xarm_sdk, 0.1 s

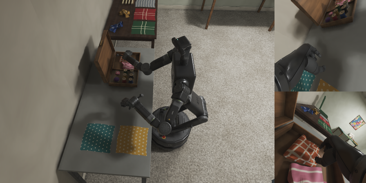R 535 -496 858, -2 -32 -95, -7 -95 32, 21, tips 15 22 124, 15 72 125, 6 44 74, -10 41 65, -21 39 59. L 458 253 952, 0 0 -100, -71 71 0, 22, tips 15 -21 125, 15 -72 126, 7 -44 74, -10 -40 66, -21 -39 59. Base. Camera 288 1175 2336, 6 -62 -78, -100 -7 -2
right.set_servo_cartesian([534.9, -495.5, 858.0, 161.4, 0.1, -4.0])
right.set_gripper_position(185)
right.move_thumb(14.7, 21.9, 123.9)
right.move_index(15.4, 71.7, 125.1)
right.move_middle(6.4, 44.1, 73.6)
right.move_ring(-9.9, 40.7, 65.4)
right.move_little(-21.1, 39.0, 59.4)
left.set_servo_cartesian([458.4, 252.7, 952.0, -179.8, 0.2, -134.9])
left.set_gripper_position(197)
left.move_thumb(14.9, -20.7, 124.7)
left.move_index(14.7, -72.3, 125.8)
left.move_middle(6.6, -43.8, 73.9)
left.move_ring(-9.7, -40.1, 66.1)
left.move_little(-21.5, -38.8, 59.1)
base.move(0.0, 0.0, 0.0)

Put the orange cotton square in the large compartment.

right.set_servo_cartesian([535.1, -498.4, 863.7, 165.2, 0.2, -3.5])
right.set_gripper_position(188)
right.move_thumb(15.3, 21.3, 124.1)
right.move_index(15.1, 72.2, 125.3)
right.move_middle(6.3, 44.2, 73.4)
right.move_ring(-9.9, 40.8, 65.6)
right.move_little(-20.8, 39.0, 59.3)
left.set_servo_cartesian([458.4, 252.5, 951.7, -179.8, 0.3, -134.9])
left.set_gripper_position(195)
left.move_thumb(15.0, -20.5, 124.8)
left.move_index(14.6, -72.4, 125.8)
left.move_middle(6.6, -43.7, 73.9)
left.move_ring(-9.7, -40.1, 66.2)
left.move_little(-21.0, -38.9, 58.9)
base.move(0.0, 0.1, 0.0)
